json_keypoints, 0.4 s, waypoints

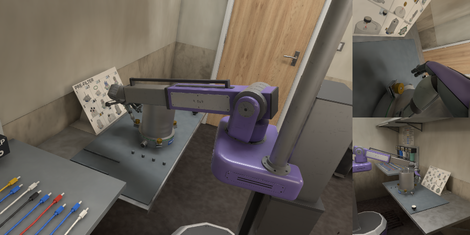R 613 -368 819, -52 -5 -85, 10 -100 0, 93, tips 15 -10 122, 24 104 119, 6 104 123, -9 31 78, -19 32 70. Base. Camera 194 845 1555, 13 -86 -49, -96 -23 14
{"arm": {"points": [676.0, -361.5, 920.9, 607.9, -311.6, 818.6, 618.8, -424.2, 819.0], "thumb": [14.5, -10.3, 122.2], "index": [23.6, 103.6, 118.9], "middle": [6.3, 103.6, 123.1], "ring": [-8.6, 31.3, 78.3], "little": [-18.6, 32.0, 70.4]}, "base": [0.0, 0.0, 0.000]}

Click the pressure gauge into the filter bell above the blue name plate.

{"arm": {"points": [654.0, -423.9, 970.8, 598.5, -376.0, 865.1, 595.0, -468.8, 865.7], "thumb": [14.7, 3.8, 122.4], "index": [23.6, 91.7, 123.0], "middle": [6.3, 86.7, 123.1], "ring": [-8.6, 31.3, 77.6], "little": [-18.2, 32.7, 70.3]}, "base": [-0.1, -0.1, 0.000]}
